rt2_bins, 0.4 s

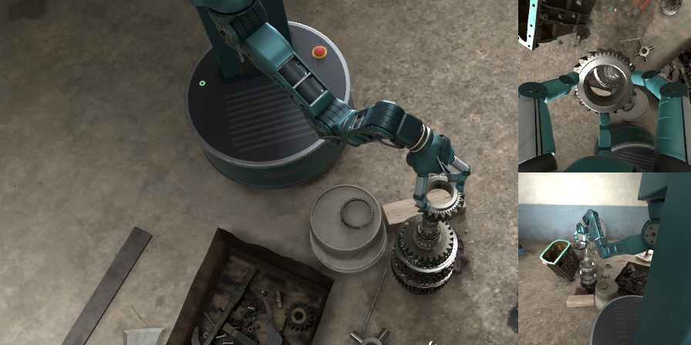R 573 339 557, 33 10 -94, -22 -96 -18, 82, tips 0 -48 152, 44 25 153, -43 25 152. Camera 1080 77 1909, -43 -8 -90, 19 97 -18

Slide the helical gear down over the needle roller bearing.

0 149 110 123 128 127 123 140 128 128 128 128 128 128 128 128 128
